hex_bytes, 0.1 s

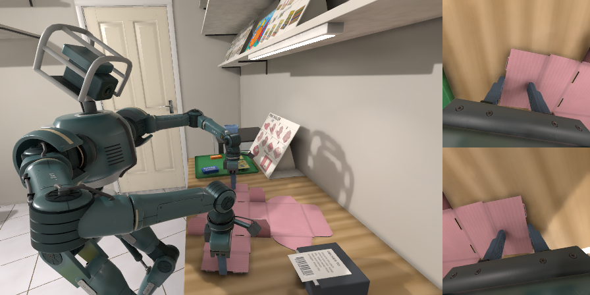R -14 477 485, 1 100 9, -12 9 -99, 47. L 36 479 937, -1 100 -7, -10 -7 -99, 48. Base. Camera 500, -1 30 95, 100 5 0

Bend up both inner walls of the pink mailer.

8017DD79D8147FD80BA2880581E7A07F37FC808A33800800800
